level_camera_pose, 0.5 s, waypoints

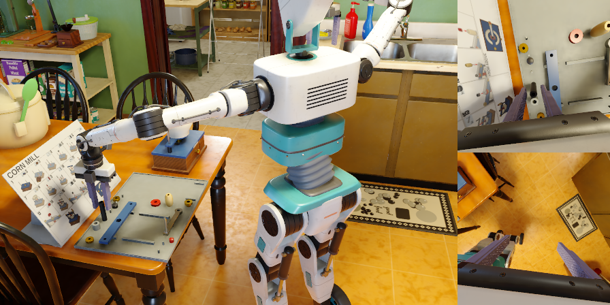R 383 517 1841, 0 100 0, 86 0 51, 128. L -471 899 1246, 0 100 0, 97 0 -24, 38. Base. Camera 1732, -1 49 87, 100 3 0
R596629710500600500586500551128 L382725562500600500597500476038 B500500500

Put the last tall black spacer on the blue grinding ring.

L382725561500600500597500476000
